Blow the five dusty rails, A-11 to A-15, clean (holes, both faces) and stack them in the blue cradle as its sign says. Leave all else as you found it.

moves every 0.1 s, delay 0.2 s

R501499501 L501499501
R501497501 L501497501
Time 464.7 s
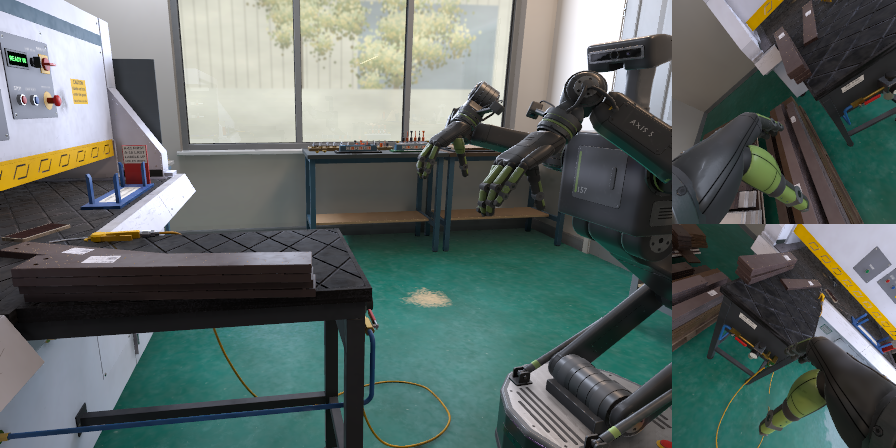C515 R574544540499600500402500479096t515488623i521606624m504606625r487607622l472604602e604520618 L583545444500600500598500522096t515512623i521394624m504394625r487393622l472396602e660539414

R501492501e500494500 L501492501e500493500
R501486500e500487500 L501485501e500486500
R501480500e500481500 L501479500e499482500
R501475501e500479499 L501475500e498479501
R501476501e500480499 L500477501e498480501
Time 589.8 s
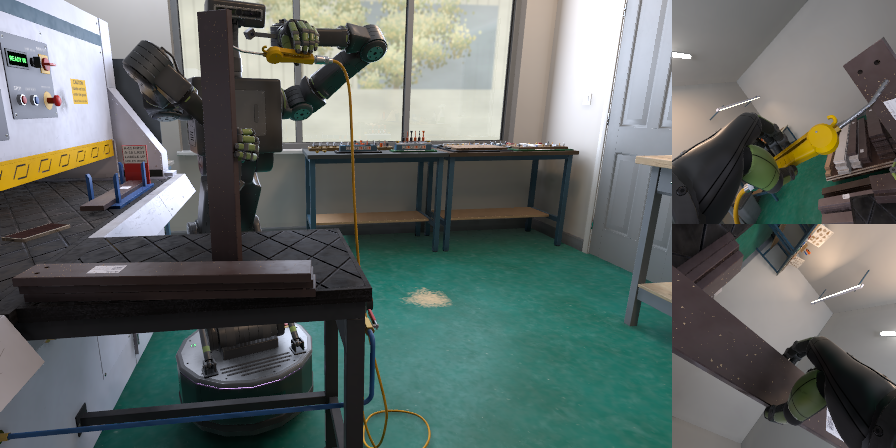C515 R439525497457486411590498457071t515504625i522590626m505591625r490543556l478542551e390478524 L479469542522572434471569566021t515473624i522436625m504437624r488437621l473438609e530454623

Rt504527497i500487500 L497499500500500501500
hold
Rt504526498m501487499
Rt503525498i500488500
Rm501488499
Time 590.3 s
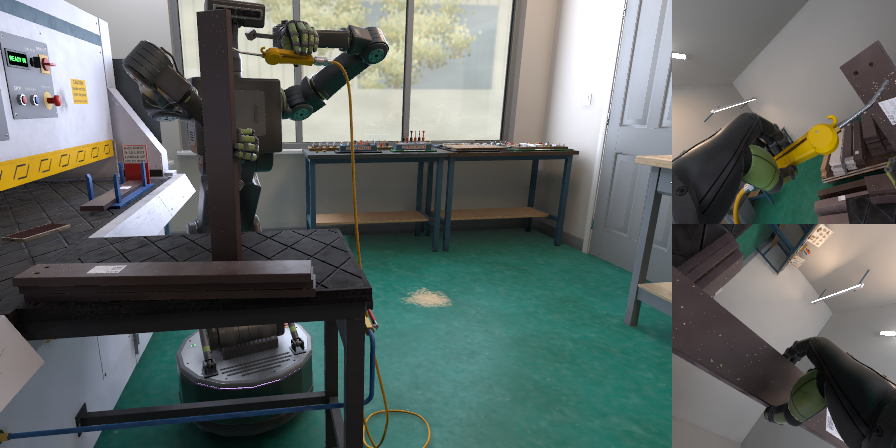C515 R439525497457486411590498457071t514504624i522590625m505591625r490543556l478542551e390478524 L478470542521572434472569566021t515473624i522436625m504437624r488437621l473438609e530455624

Rt503524499
Ri501489501
Rt503523499
Rt503525498i501489500
Rt504531497i500485500m500485498
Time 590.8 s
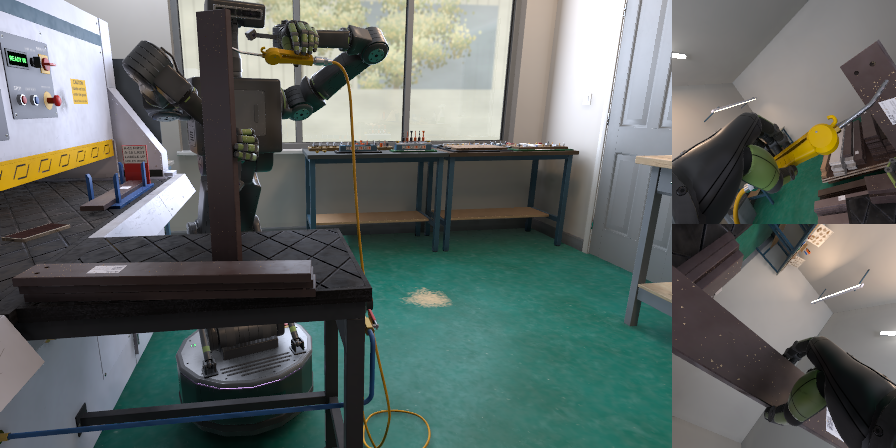C515 R439525497457486411590498457071t514504624i523590626m506591625r490543556l478542551e390479524 L478470542521572434472569566021t515473624i522436625m504437624r488437621l473438609e530455624

Rt504534496i500484500m500484498
Rt504533496
Rt504532496i500485500
hold
Rt504530497m500485498
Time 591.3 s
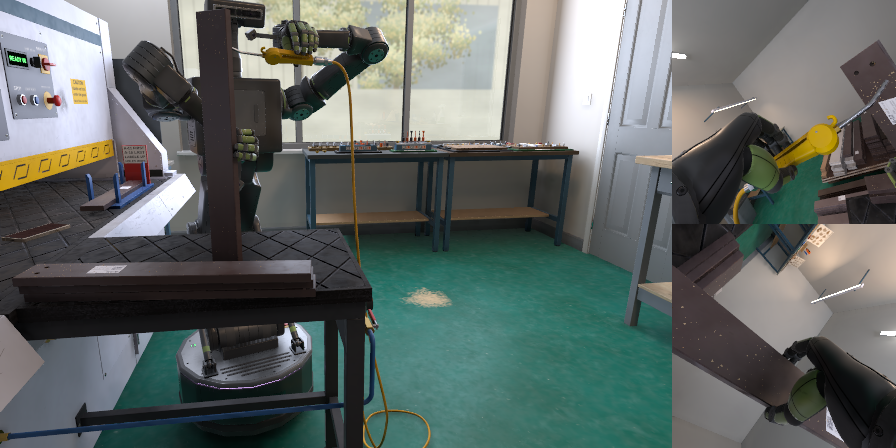C515 R439525497457486411590498457071t514504624i523590626m506591625r490543556l478542551e390479524 L478470542521572434472569566021t515473624i522436625m504437624r488437621l473438609e530455624

hold
Rt504528497i500486500m500486498
Ri500487500 Li498518493r501502499
Rt504527498
Rm501487499
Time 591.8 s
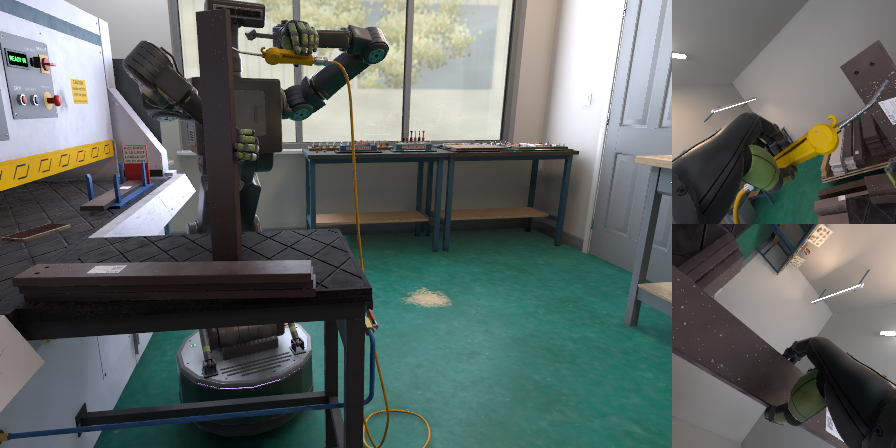C515 R439525497457486411590498457071t514504624i523590626m505591625r490543556l478542551e390479524 L478470542521572434472569566021t515473624i521436625m504437624r488437621l473438609e530455624

Rt504526498i500488500
hold
hold
hold
R499503503 L498498502
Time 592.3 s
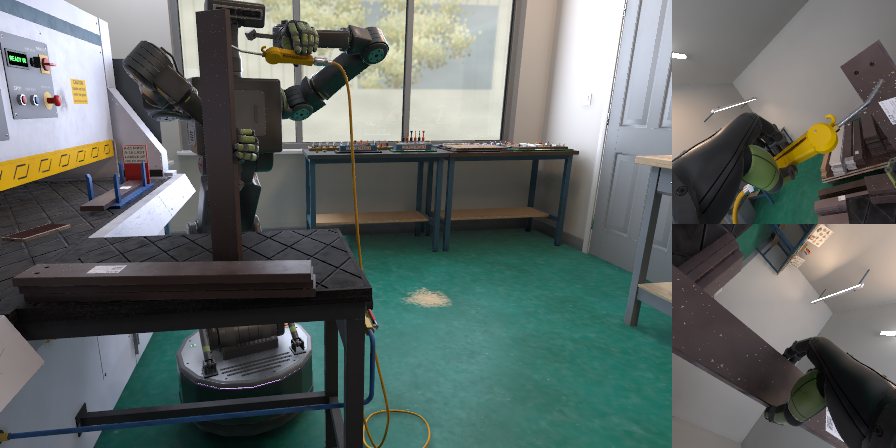C515 R439525497457486411590498457071t514504624i523590626m506591626r490543556l478542551e390479524 L478470542521572434472569566021t515473624i520436625m504437624r488437620l473438609e530455624

R501503505 L498497504500499499500
R503503509500500501500e514499505 L499496509501499499500
R504503512499500501500e527489513 L499495513501498499500
R505503514e537480522 L499495514501497498500t506470489m501508496
R504502513499500500500e537478525 L499495514502498498500r499500500
R502502509e526487519 L498496510502499499500
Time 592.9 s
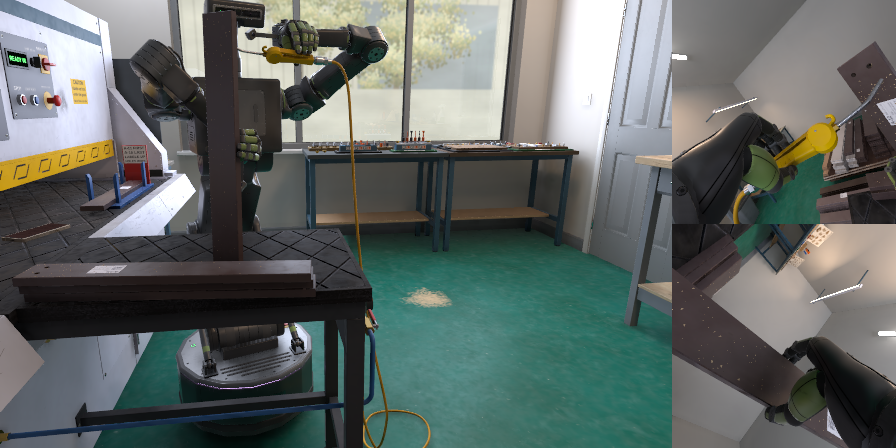C515 R441525500457484411590498457071t514504624i523590626m506591626r490543556l478542551e400474529 L478468546523572435471569566021t515473624i520436625m504437624r488438620l473438609e530453626

R500502505e512495509 L498497506
R498501502t504525498 L497498502
L497498500500499500500
R497501500500500500500
Rm499487498 L498498501
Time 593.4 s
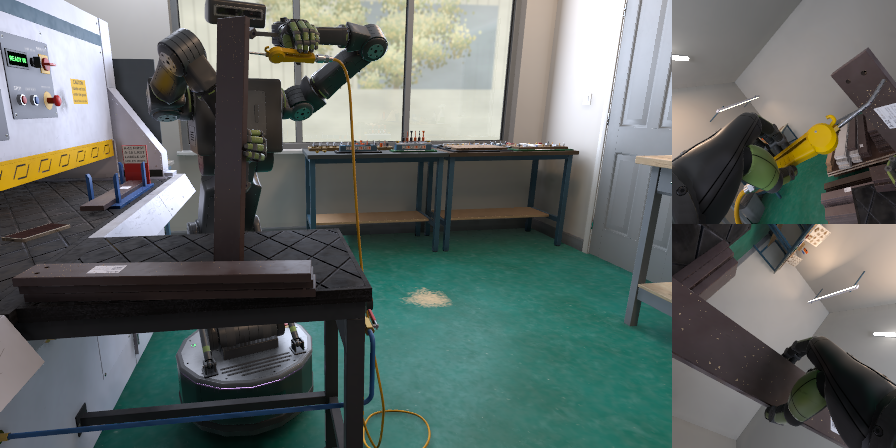C515 R443526504458483411590497457071t514504624i523590626m506591626r490543556l478542551e407470534 L479468550525573437472568568021t515473624i520436625m505437624r487437621l473438609e529452627

hold
hold
hold
hold
hold
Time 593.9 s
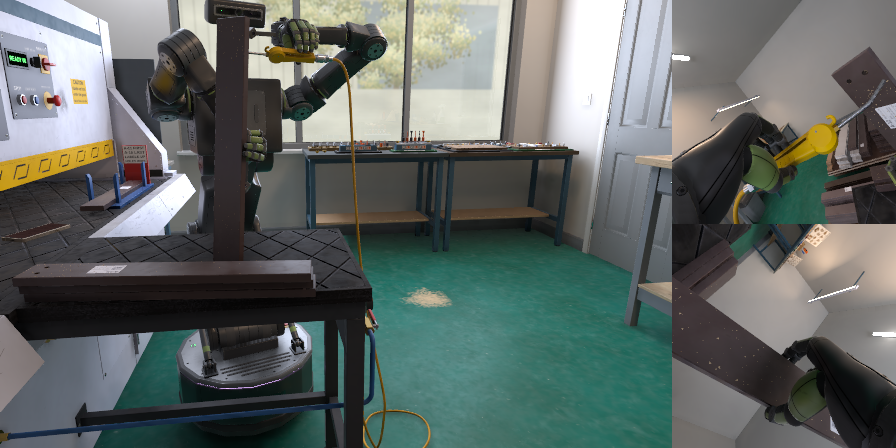C515 R443526504458482411590497457071t514504624i523590626m506591625r490543556l478542551e407470534 L479468550526573437471568567021t515473624i520436625m505437624r487437621l473438609e529452628

hold
hold
hold
hold
Rt505524498m500488499
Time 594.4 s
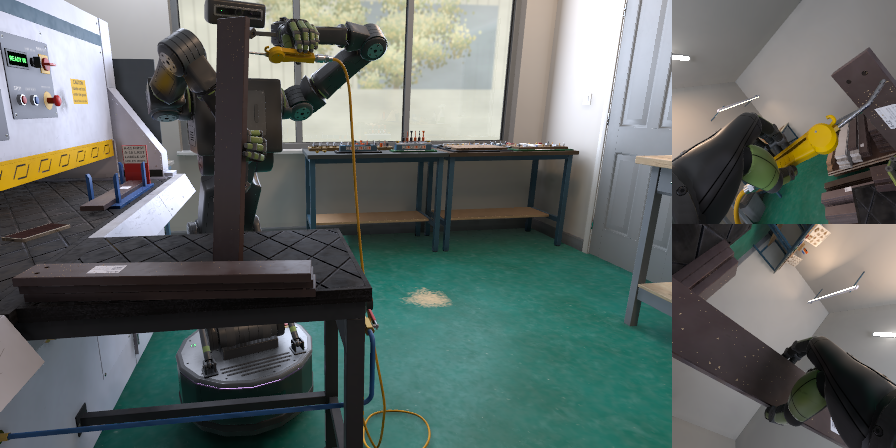C515 R443526504458482411590497457071t514504624i523590626m506591625r490543556l478542551e407470534 L479468550526573437471568567021t515473624i520436625m505437624r487437621l473438609e529452628

hold
hold
hold
hold
hold
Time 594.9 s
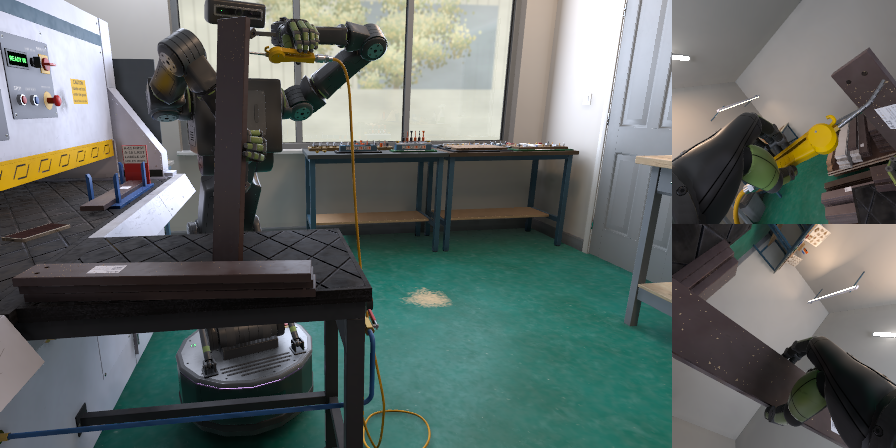C515 R443526504458482411590497457071t514504624i523590626m506591625r490543556l478542551e407470534 L479468550526573437471568567021t515473624i520436625m505437624r487437621l473438609e529452628

hold
L498497501500498499500
L499496502500495499500e493491500
L500495504501491499500
L501494506501488499500
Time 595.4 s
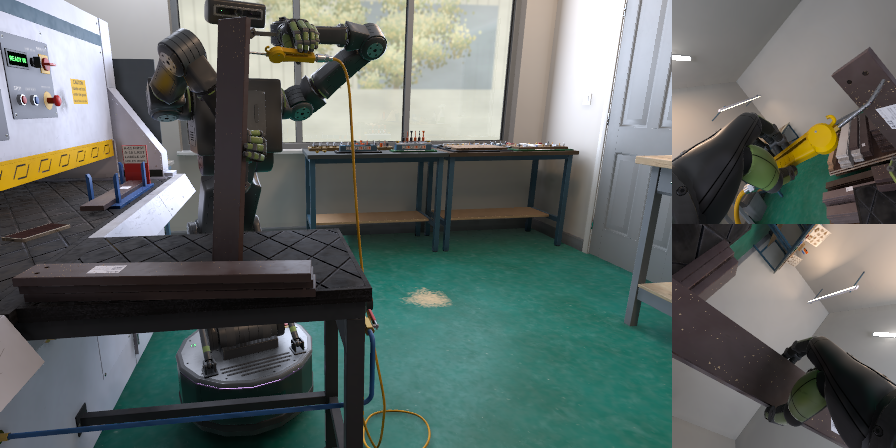C515 R443526504458482411590497457071t514504624i523590626m506591625r490543556l478542551e407470534 L479467550528573438470568567021t515473624i520436625m505437624r487437621l473438609e528450627

L502493506501488499500
L502494505501489500500e486485500
L501496504500492500500e488486505
L500497503e492491505
Le496495503
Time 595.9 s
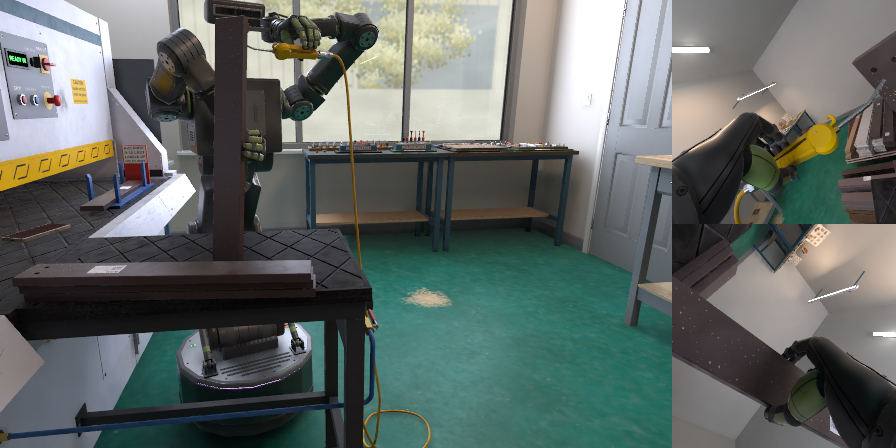C515 R442526503458482411590497457071t514504624i523590626m506591625r490543556l478542551e407470534 L481465553539574445458567561021t515473624i520436625m505437624r487437621l473438609e521443627

L499498501500499500500
hold
hold
L497499499500501500500
L497500499500503500500
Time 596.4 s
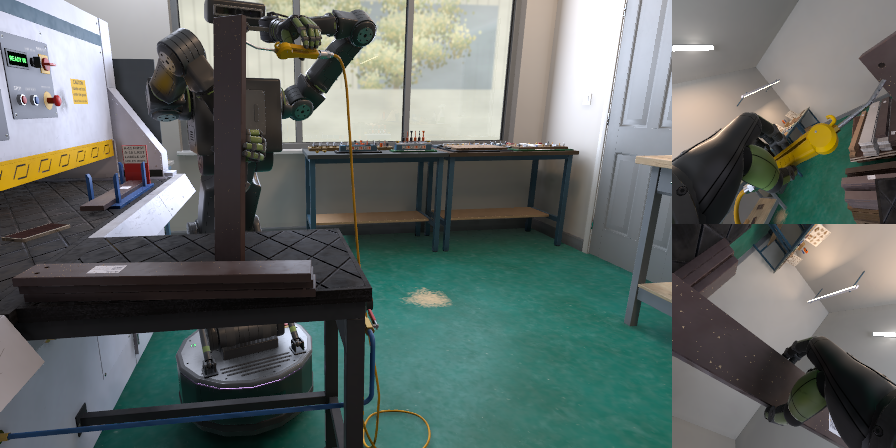C515 R442526504458482411590497457071t514504624i523590626m506591625r490543556l478542551e407470534 L481465553540574446458568560021t515473624i520436625m505437624r487437621l473438609e520441628

L497503497499506501500
L497506495498509502500
L497508493497512502500
L497508492497512502500e520522502
L497505494498509502500e515519500
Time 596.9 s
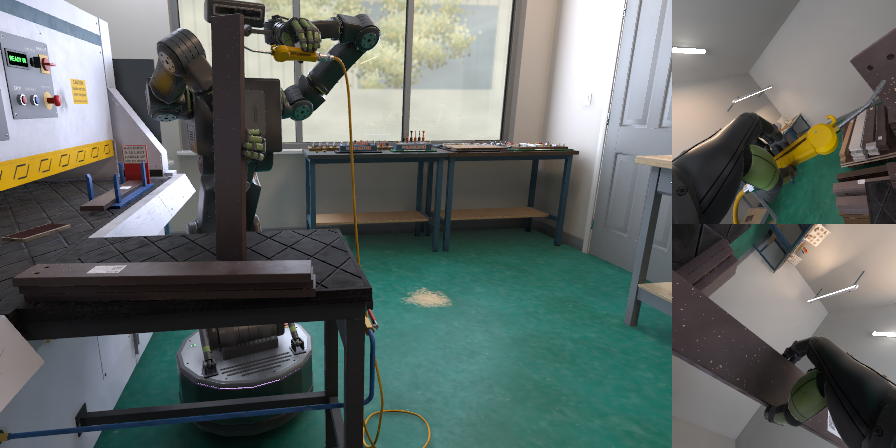C515 R442525504458482411591497458071t514504624i523590626m506591625r490543556l478542551e407470534 L480468551531573439465568564021t515473624i520436625m505437624r487437621l473438609e526447629

L497502496499506501500
hold
Rt505523499i499489500 L496499500
hold
hold
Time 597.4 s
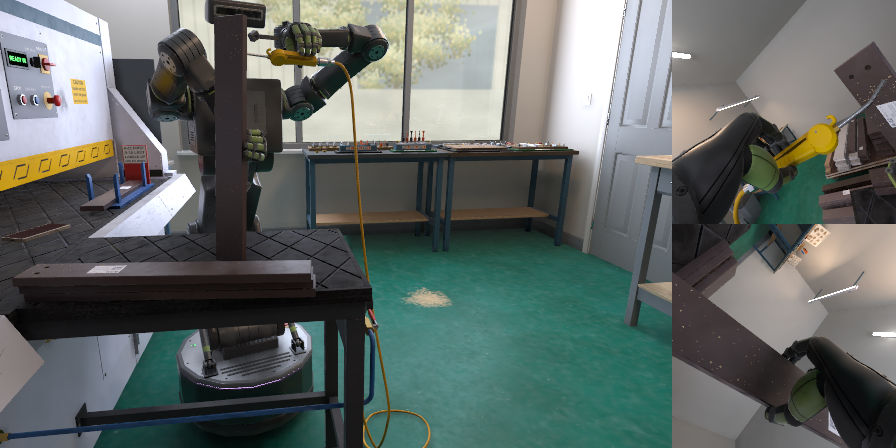C515 R443526504458482411591497458071t514504624i523590626m506591625r490543556l478542551e407470534 L480470548524572435471569566021t515473624i520436625m505437624r487437621l473438609e530452629

hold
hold
Rt506525498i499488500
hold
hold
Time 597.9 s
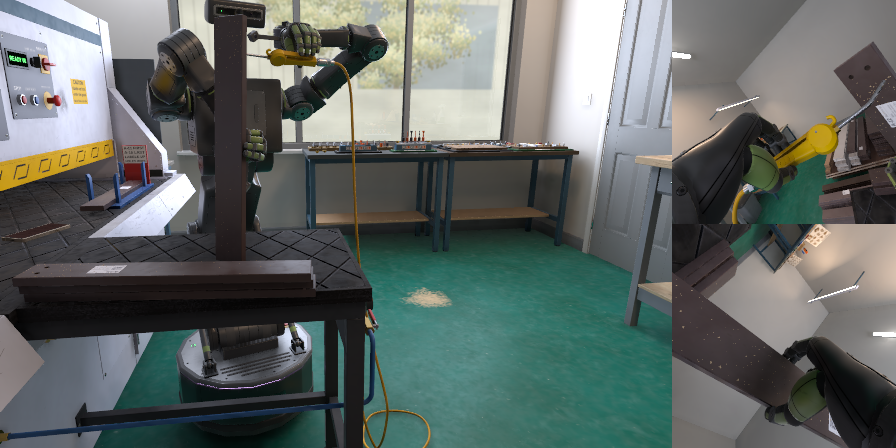C515 R443526504458482411590497457071t514504624i523590626m506591625r490543556l478542551e407470534 L480470549524572435470569566021t515473624i520436625m505437624r487437621l473438609e530452629

hold
hold
hold
hold
hold
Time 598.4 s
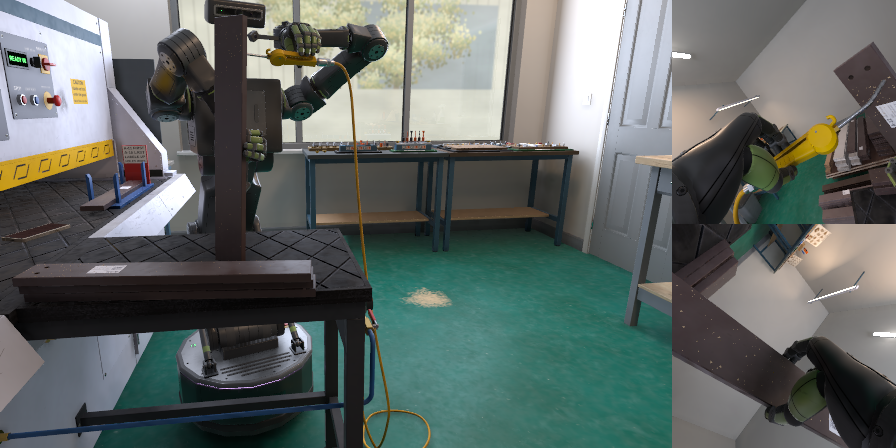C515 R443526504458482411590497457071t514504624i523591626m506591625r490543556l478542551e407470534 L480470549524572435470569566021t515473624i520436625m505437624r487437621l473438609e530452629

hold
hold
hold
hold
hold
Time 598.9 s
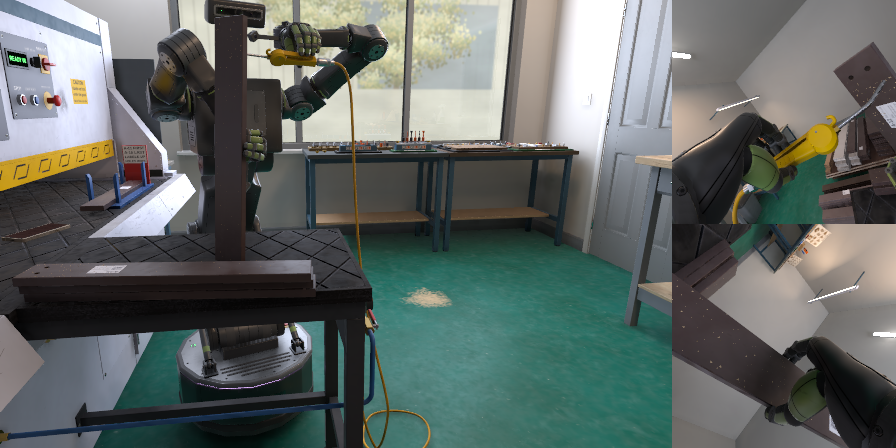C515 R443526504458482411590497457071t514504624i523591626m506591625r490543556l478542551e407470534 L480470549524572435470569566021t515473624i520436625m505437624r487437621l473438609e530452629

Rt505524499
hold
hold
hold
Rt505526498m500487499 Lt506470489i500518494m499507497r501501500
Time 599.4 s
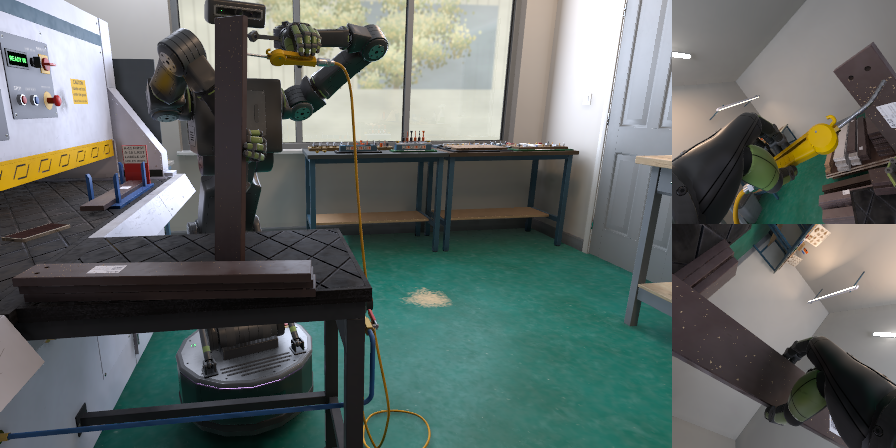C515 R443526504458482411590497457071t514504624i523591626m506591625r490543556l478542551e407470534 L480470549524572435470569566021t515473624i520436625m505437624r487437621l473438609e530452629

Rt506528498i500486500m500486499
Rt506529497m500485499
hold
Rt505529497
hold
Rt505527498m500486499 L500495499500501500500
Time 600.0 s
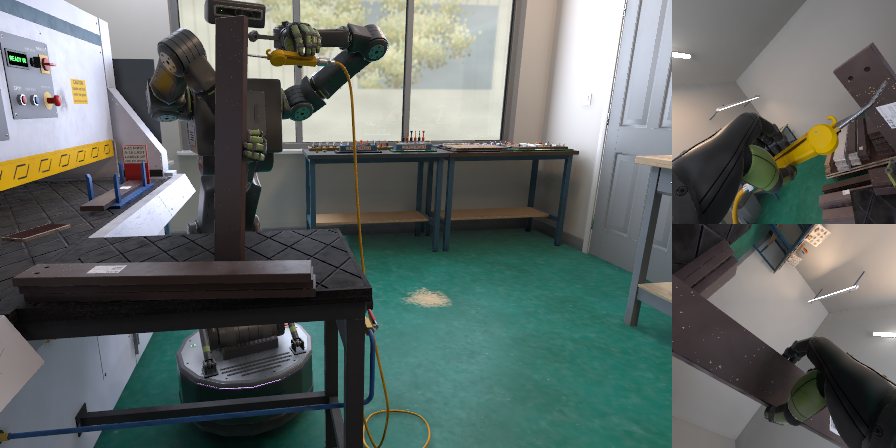C515 R443526504458482411590497457071t514505624i523591626m506591625r490543556l478542551e407470534 L480470549524572435470569566022t514473624i521436625m503437624r488437621l473438609e530452629

L503490499500502500500
L508480497501503499500
L512470495501505498500
L517463494501506498500
L521461493501507498500e507506517
R498501499501498500500 L522466493501506498500
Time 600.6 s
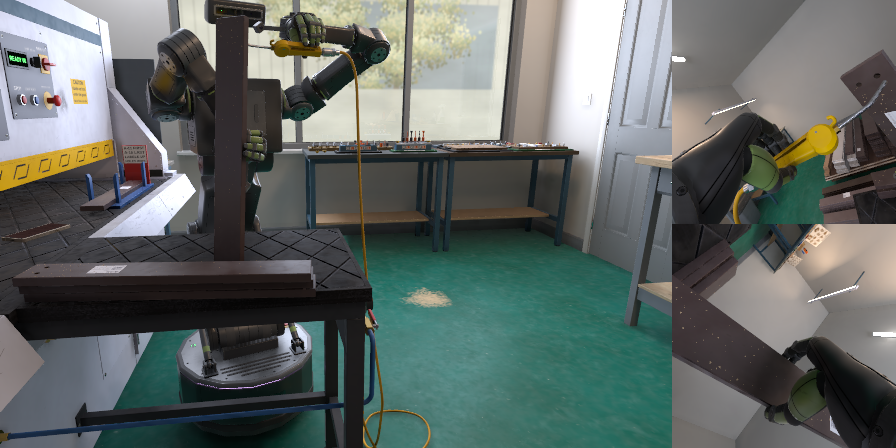C515 R443526504458482411590497457071t514504624i523591626m506591625r490543556l478542551e407470534 L485460547521573435476568569022t514473624i521436626m503437624r488437621l473438609e534456635

R498501498502496500500e492500495 L523475495501504499500
R497501496502492501500e483499491 L522485497501501500500
R498501493503488502500e477497490 L521493497
R498500492504484502500e470494490 L520498498501499500500
R498500491504482502500t505529497e463495488 L520499498502499501500
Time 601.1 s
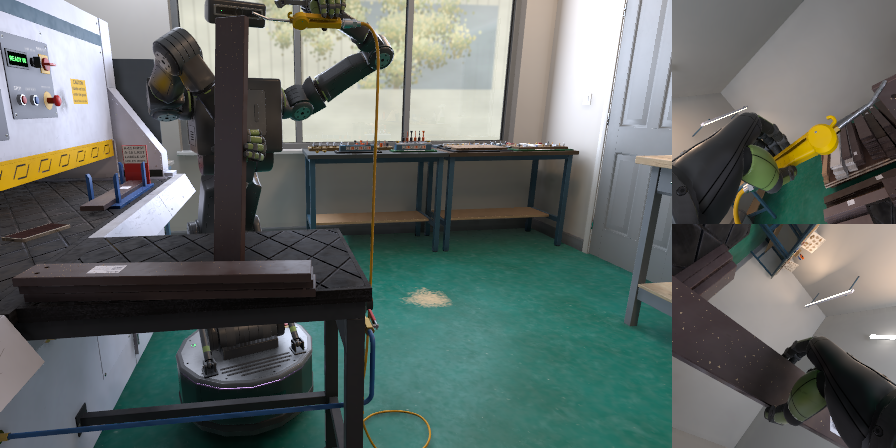C515 R443526503466483408594499465071t514504624i523590626m506590625r490543556l478542551e401469532 L498448544518575436483566573022t514473624i521436626m503437624r488437621l473438609e537459641

R498501491504482502500e455500485 L520499499
R498501491504482503500e447505485 L520498499501498500500
R498501491504482503500e443508488 L521499499501498500500
R498501491505481503500e440509493 L521501498
R499501491505481503500t504527498i500487500e445509498 L522502498502499501500
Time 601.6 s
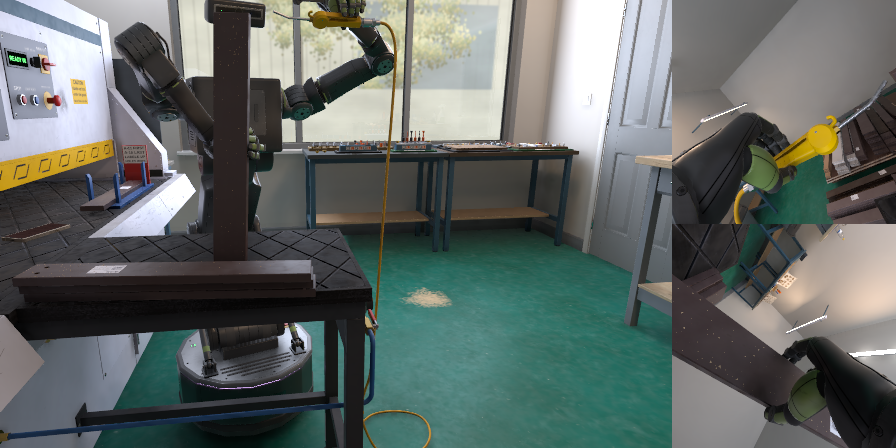C515 R444525498497487401600504496071t514504624i523590626m506590626r490543556l478542551e376469525 L510448543518577438481564574022t514473624i521436626m503437624r488437621l473438609e539463644

R499502491504481503500e448509501 L523504499502498501500
R499502491504482502500e453510503 L523504499
R498502493504485502500e459511505 L520503499501499500500
R498502495503488502500e469512504 L514502499501499500500
R498502497502492502500e479510503 L508501500501499500500
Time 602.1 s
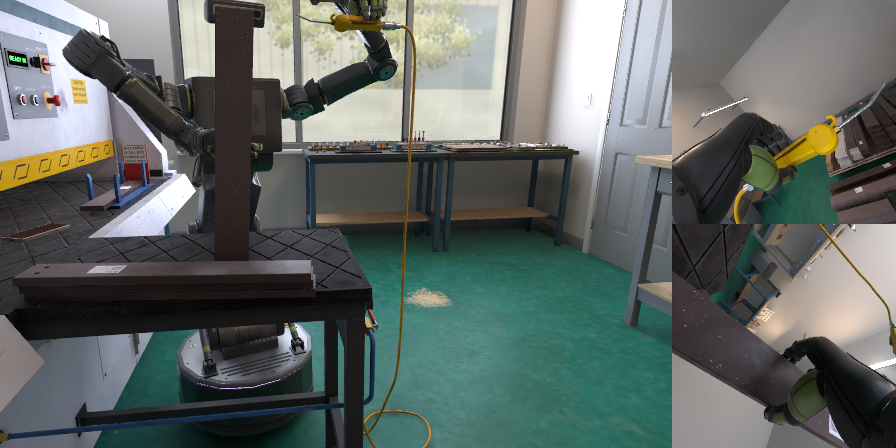C515 R446524492529493405596507528071t515504624i523590626m506590626r490543556l478542551e350474525 L523450542519578441479562576022t514473624i521436626m503437624r488437621l473438609e541468647

R498502498t503526498i500488500m501488499 L503499500
R498503500501498501500
Rt502526498
hold
hold
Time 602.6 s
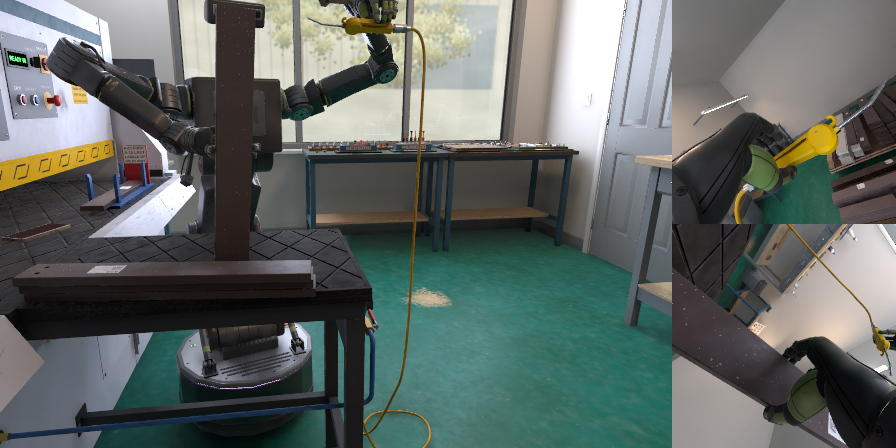C515 R446524491538494408592509538071t515504624i523590626m506590626r490543556l478542551e345477526 L527452542519579442478561576022t514473624i521436626m503437624r488437621l473438609e542469647

hold
Rt501525498
hold
hold
hold
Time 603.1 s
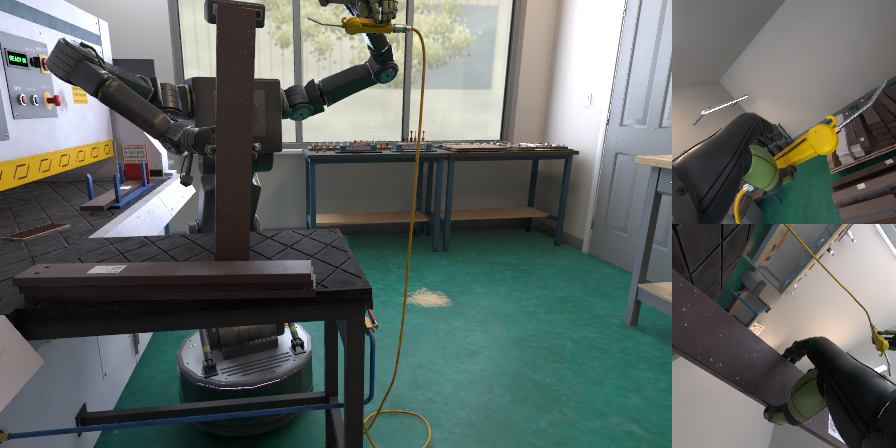C515 R446524491538494408592509538071t515504624i523590626m506590626r490543556l478542551e345477526 L527452542519579442478561576022t514473624i521436626m503437624r488437621l473438609e542469647

hold
hold
Lt508470489m501507497r499502500
hold
hold
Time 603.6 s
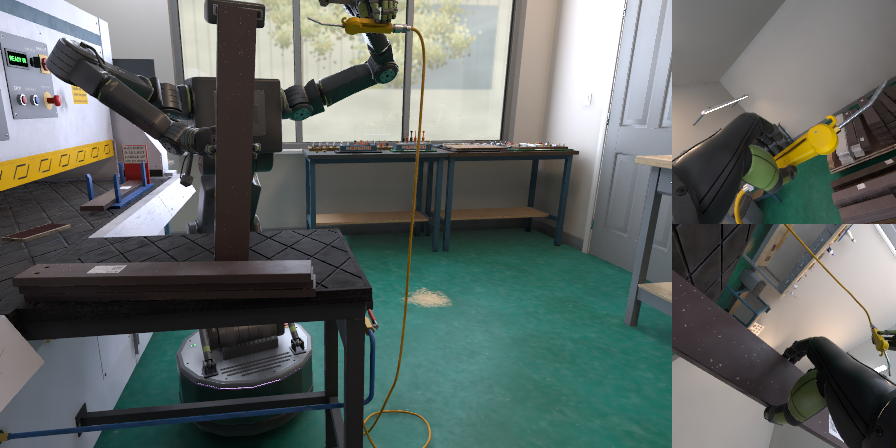C515 R446524491538494408592509538071t515504624i523590626m506590626r490543556l478542551e345477526 L527452542519579442478561576022t514473624i521436626m503437624r488437621l473438609e542469647

hold
hold
L498498498501500499500
Re496505500 L498499494
R498504500 L498501490502501497500
Re495509499 L499502488503501495500
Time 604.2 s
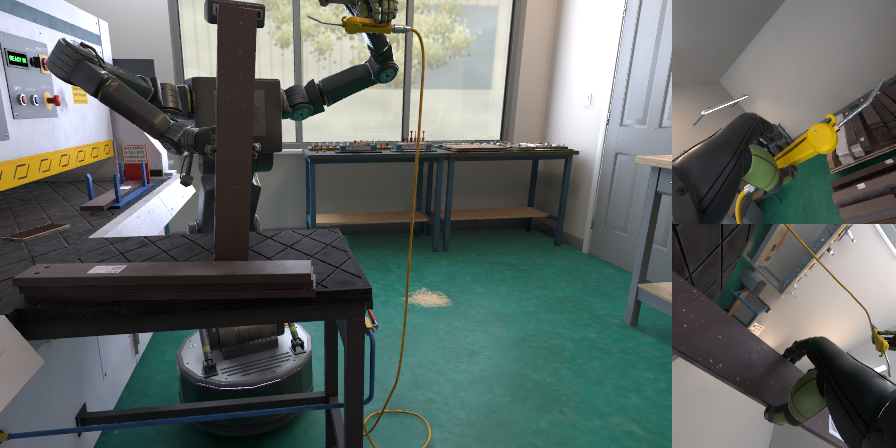C515 R446524491538494408592509538071t514504624i523590626m506590626r490543556l478542551e344477526 L527451541519580443479560577022t515473624i521436626m504437624r487438621l473438609e541468646

R498504501 L498503490503501495500t506470489r501502499
Re496508500 L498505493503501496500
L497505497502501497500
R498504502 L497505499502500497500
L496504500502500497500
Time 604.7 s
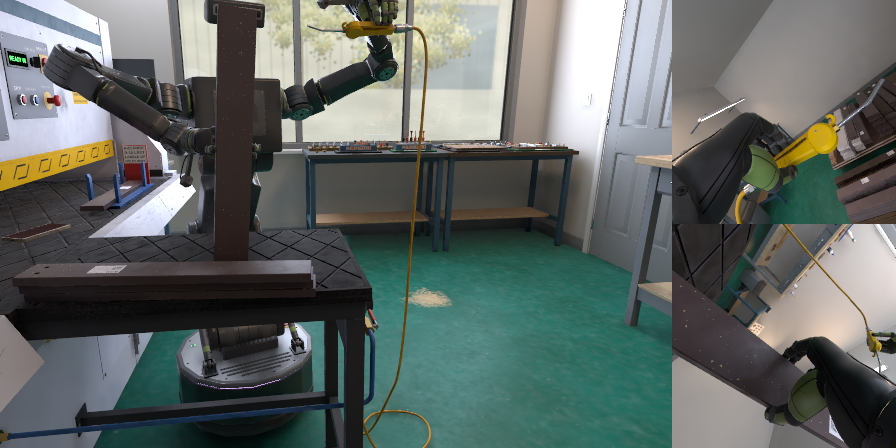C515 R446525491538494408592508538071t513504624i523590626m506590626r490543556l478542551e342481526 L528454536524581446485558580022t515473624i521436626m504437624r488438621l473438609e541467642

L497505500502500498500
L497505499502500498500
L497504499501499497500
L497502500501499497500
L496502500502500498500
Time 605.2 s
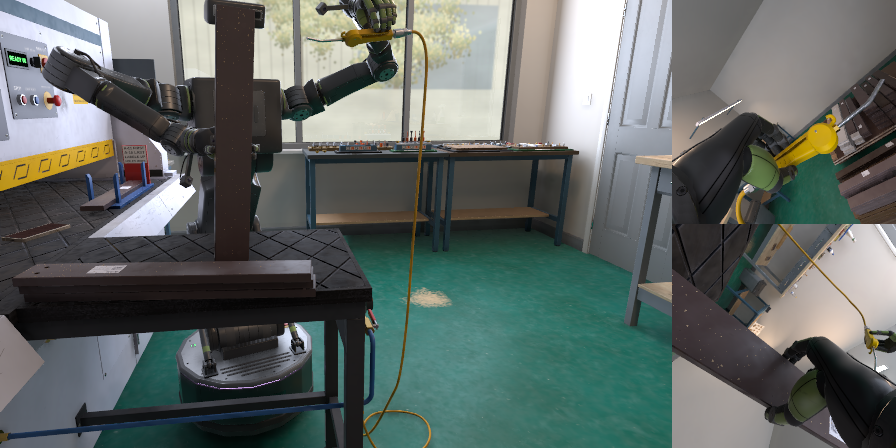C515 R446525491538494408592508538071t514504624i523590626m506590626r490543556l478542551e342481526 L527458536528582449488555582022t515473624i521436626m504437624r488438621l473438609e541467641

L496501500
L497502499501500499500
L497502499501500498500
L497502500501500498500
L497501500501499498500
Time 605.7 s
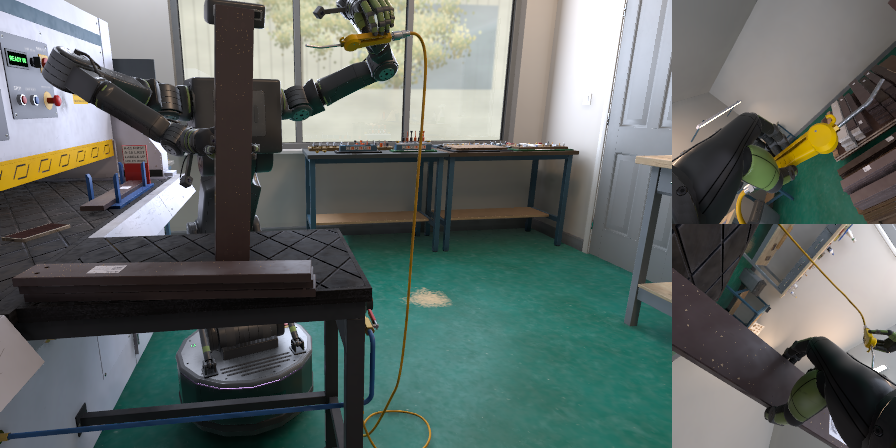C515 R446525491538494408592508538071t514504624i523590626m506590626r490543556l478542551e342481526 L526460535531582451490554584022t515473624i521436626m504437624r488438621l473438609e541467640

L497501500502499498500
L496501499502500498500
L496501499501500498500
L496501500501500498500
L497502500501500498500
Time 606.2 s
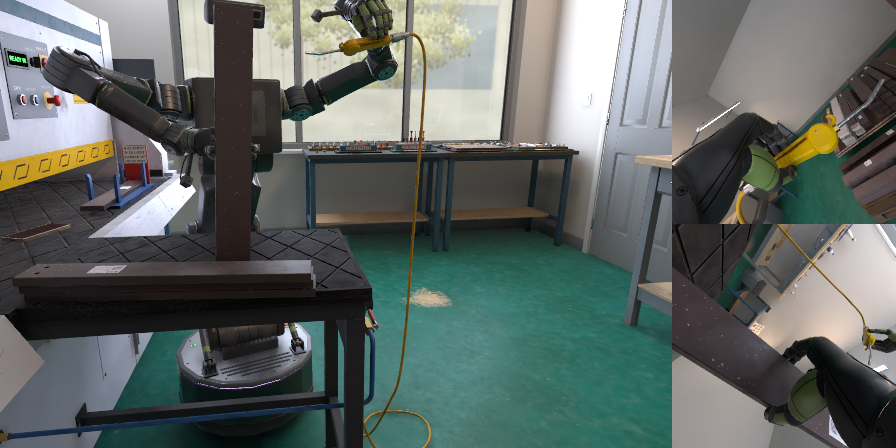C515 R446525491538494408592508538071t514503624i523590626m506590626r490543556l478542551e342481526 L525461535534582454492552585022t515473624i521436626m504437624r488438621l473438609e540466639

L497502500501500498500
L497502499501499498500
L496501499502499498500
L496501499502500498500
L497501500501500498500
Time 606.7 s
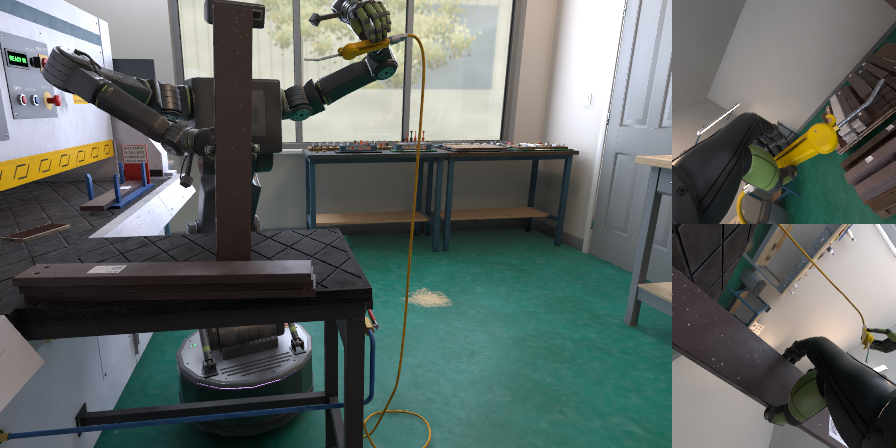C515 R446525491538494408592508538071t514503624i523590626m506590626r490543556l478542551e342481526 L524463535537582456493550586022t515473624i521436626m504437624r488438621l473438609e540466638

L497502500501500498500e499496500
L497502500501500498500t505470489
L496501500501500498500
L496501499501499498500
Rt501525498i501489500m500490498 L496501499502499498500
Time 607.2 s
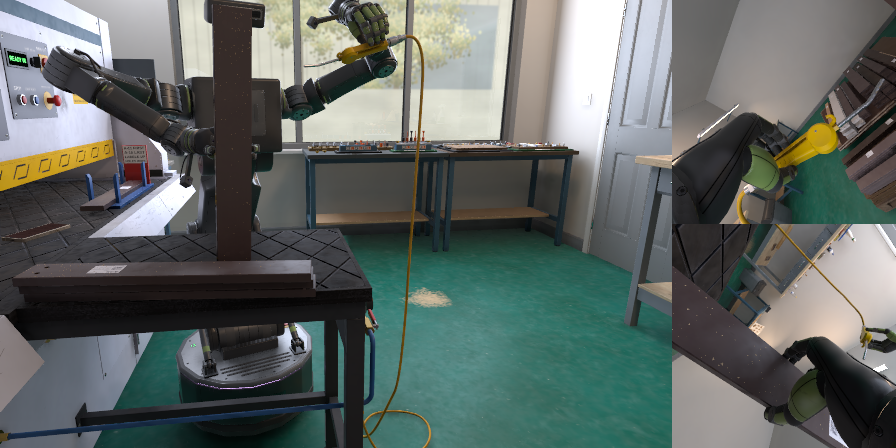C515 R446525491538494408592508538071t514503624i523590626m506590626r490543556l478542551e342481526 L523465534540581458496548588022t515473624i521436626m504437624r488438621l473438609e539465638

L495501499502500497500
L494501498502500497500
L493501498503499496500
L492501498503499496500
Rt502524498m501490499 L492501498503499496500
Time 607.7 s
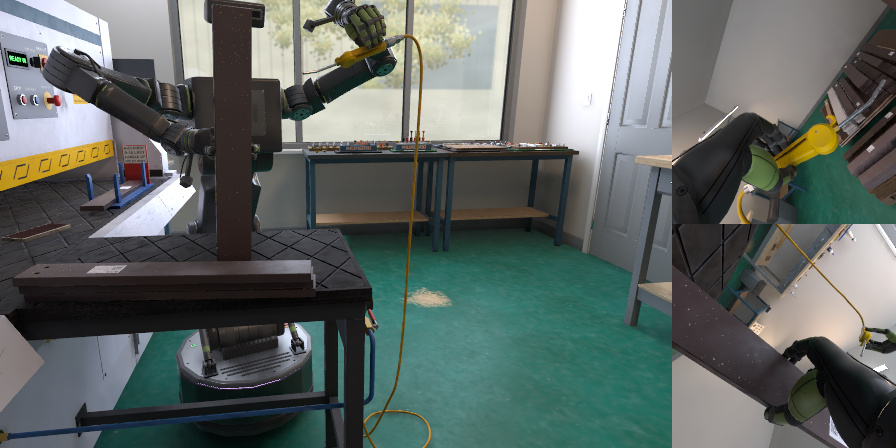C515 R446525491538494408592508538071t514504624i523590625m505590625r490543556l478542551e342481526 L522466533544581461497545589022t515473624i521436626m504437624r488438621l473438609e538463635

L492502497503500496500
L493501497503500496500
Rt502523499i500489500 L493501498502499496500
Ri500490500 L492501498502499496500
L492502498503499496500
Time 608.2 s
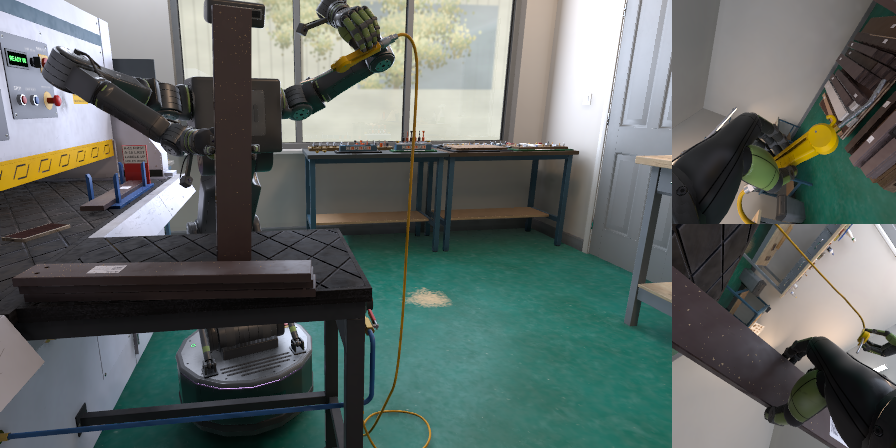C515 R446525491538494408592508538071t514504624i523590625m506590625r490543556l478542551e342481526 L519468532550579466500539592022t515473624i521436626m504437624r488438621l473438609e536460631

Rt502522499m500491499 L493503498503500496500
L494505498502500497500
L496509499
L497513500501500499500
L497515500
